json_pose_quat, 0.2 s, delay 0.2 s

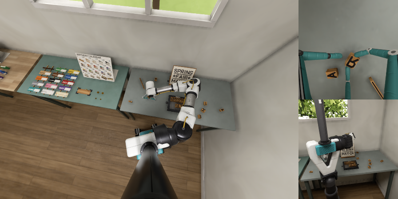R 469 -132 21, 0 0 -100, 83 56 0, 43, tips 0 -27 171, 25 13 172, -26 13 173. Base. Camera 34 -21 1123, 35 -8 -93, -24 -97 0
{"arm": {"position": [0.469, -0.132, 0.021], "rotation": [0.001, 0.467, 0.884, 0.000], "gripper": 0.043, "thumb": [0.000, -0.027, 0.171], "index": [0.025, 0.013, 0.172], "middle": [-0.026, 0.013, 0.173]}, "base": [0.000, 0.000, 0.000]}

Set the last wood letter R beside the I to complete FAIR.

{"arm": {"position": [0.438, -0.184, 0.050], "rotation": [0.000, 0.420, 0.908, 0.001], "gripper": 0.028, "thumb": [0.000, -0.026, 0.171], "index": [0.021, 0.012, 0.171], "middle": [-0.022, 0.012, 0.172]}}
